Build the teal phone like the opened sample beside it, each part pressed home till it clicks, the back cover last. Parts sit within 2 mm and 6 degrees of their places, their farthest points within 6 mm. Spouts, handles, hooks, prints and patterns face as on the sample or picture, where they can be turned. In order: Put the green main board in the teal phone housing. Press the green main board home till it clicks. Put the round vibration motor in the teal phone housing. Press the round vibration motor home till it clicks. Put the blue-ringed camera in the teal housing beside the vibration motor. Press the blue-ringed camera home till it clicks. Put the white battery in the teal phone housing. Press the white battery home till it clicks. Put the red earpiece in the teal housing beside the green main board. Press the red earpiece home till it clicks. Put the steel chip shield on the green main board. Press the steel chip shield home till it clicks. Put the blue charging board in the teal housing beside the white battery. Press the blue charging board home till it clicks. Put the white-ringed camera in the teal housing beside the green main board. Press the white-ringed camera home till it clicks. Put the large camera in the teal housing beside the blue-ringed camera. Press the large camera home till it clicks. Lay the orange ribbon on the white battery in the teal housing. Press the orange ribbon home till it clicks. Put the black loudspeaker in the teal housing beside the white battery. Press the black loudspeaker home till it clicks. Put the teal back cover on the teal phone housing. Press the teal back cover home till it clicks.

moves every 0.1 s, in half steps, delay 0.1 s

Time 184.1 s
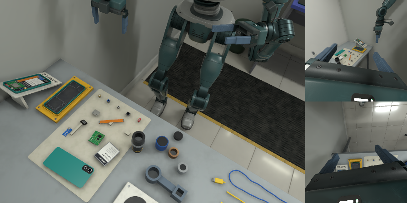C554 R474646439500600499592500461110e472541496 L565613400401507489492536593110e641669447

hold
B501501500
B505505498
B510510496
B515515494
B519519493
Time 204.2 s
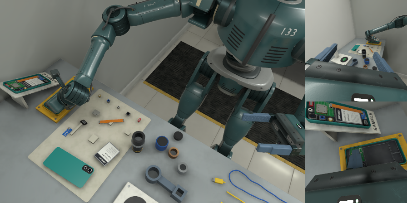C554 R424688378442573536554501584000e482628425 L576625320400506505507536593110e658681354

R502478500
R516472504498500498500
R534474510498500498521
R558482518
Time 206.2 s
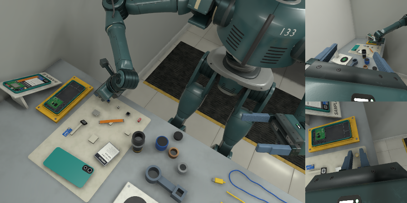C554 R465687390447578533554501584021e480626443 L576625320400507505507536593110e658681354

R498514500
R500508500
hold
hold
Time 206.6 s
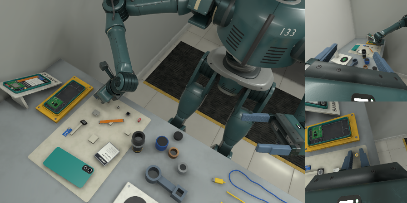C554 R465690390447578533554501584021e480627443 L576625320400507505507536593110e658681354

R498500500500500500488
hold
hold
hold
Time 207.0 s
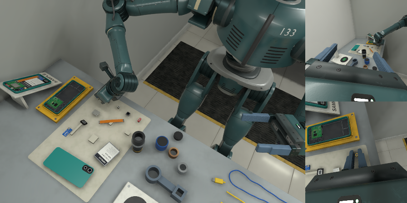C554 R465690390447578533554501584011e480627443 L576625320400507505507536593110e658681354

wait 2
R498488498
R492476496
R474470488
R454470478
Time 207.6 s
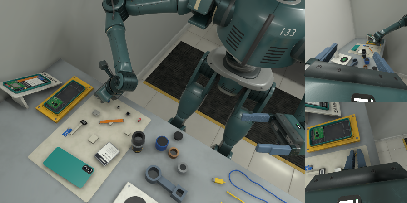C554 R464688389447578533554501584010e480626443 L575625320400507505507536593110e658681354

R432476468
R418482462
R412492460
R414500460
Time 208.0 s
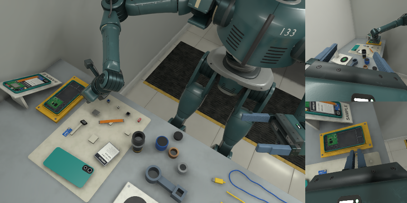C554 R451683384447578534554501584010e480625439 L576625320400507505507536593110e658681354

R426508466500500500500
R440512470
R460516480
R478518490
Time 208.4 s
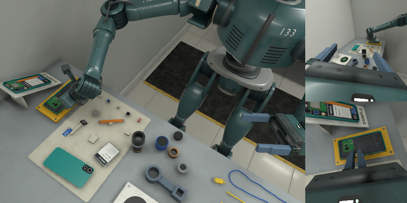C554 R436684377448578534555500584010e480626430 L575625320400507505507536593110e658681354

hold
R498504498
hold
hold
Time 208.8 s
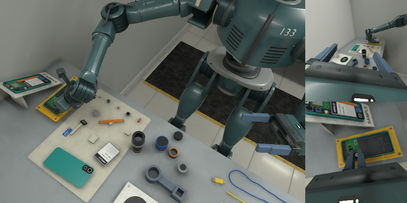C554 R433686376447578534554500584010e481627428 L576625320400507505507536593110e658681354

hold
R500506500
R500512500
R500512500
R500508500
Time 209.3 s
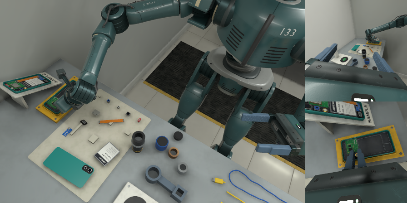C554 R433688376447578534554500584010e481627428 L575625320400507505507536593110e658681354

hold
R500502500500500500504
hold
hold
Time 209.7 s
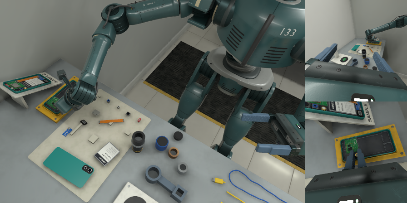C554 R433688376447578534554500584014e481628428 L576625320400507505507536593110e658681354

hold
R500498500
R500492498
R500484498
hold
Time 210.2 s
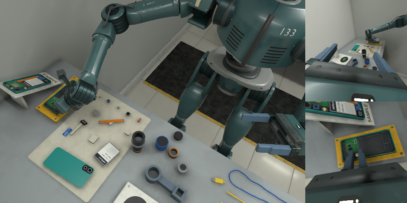C554 R433687375447578534554500584014e481627428 L575625320400507505507536593110e658681354

hold
hold
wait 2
R502500500498500500486
hold
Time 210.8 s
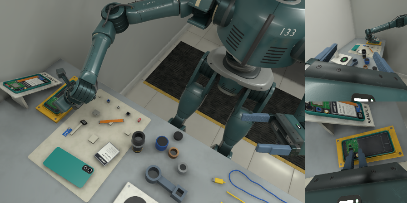C554 R433686375447578534554500584014e481627428 L576625320400507505507536593110e658681354

hold
hold
R500504500
R500512502
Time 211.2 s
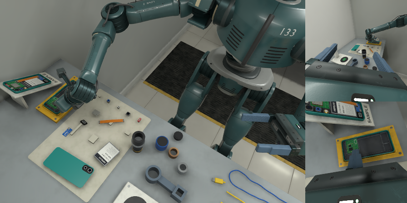C554 R433686375447578533554501584000e481627428 L575625320400507505507536593110e658681354

R500518502
R500520502
R500522500
R500528502
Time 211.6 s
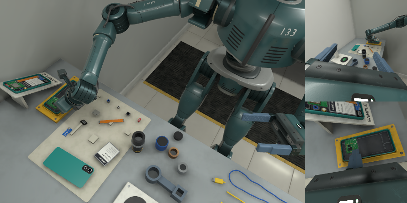C554 R433688376446578533555502584000e481628428 L576625320400506505507536593110e658681354

R500530502
hold
hold
R502538502
R502544504
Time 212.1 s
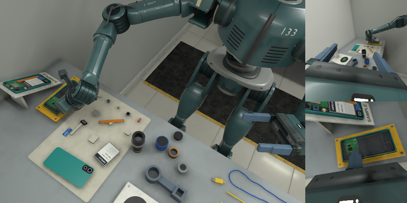C554 R433688376446577533555502584000e481628428 L576625320400506505507536593110e658681354

R502546504
R500546504502498494500
hold
hold
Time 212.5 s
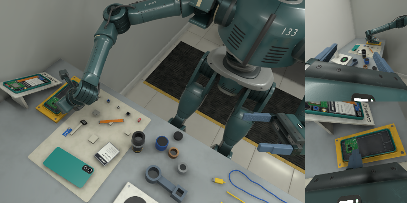C554 R433688376445576534555503584000e481628427 L576625320400506505507536593110e658681354

R500550504
R500552504
R500554504
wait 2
R500530502
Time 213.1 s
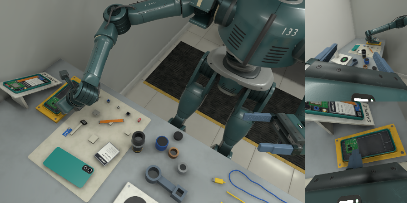C554 R433688376444576534555503583000e481628427 L577625320400506505507536593110e658681354

R500512500
R500506500
R500504500
R500504498498500498500
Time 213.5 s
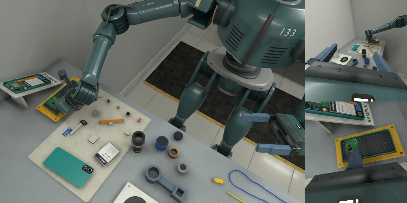C554 R433688375446577534554501584000e481628428 L576625320400507505507536593110e658681354

R498504496
hold
R498506496
R500512498
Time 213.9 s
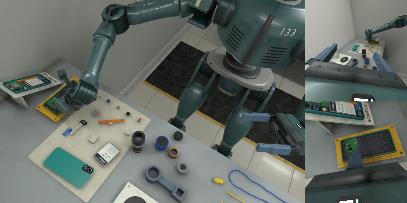C554 R433688375447577534555501584000e481628427 L576625320400507505507536593110e658681354

R500518500
R502524502
R502528502
R502530502
hold
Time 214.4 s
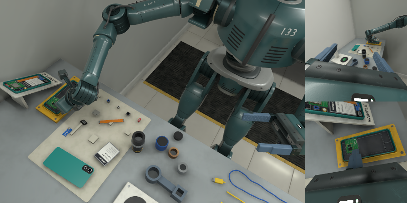C554 R433688375446577534555502584000e481628427 L576625320400506505507536593110e658681354

hold
R500518502
R500506502500498494524
R500492502
R500482502
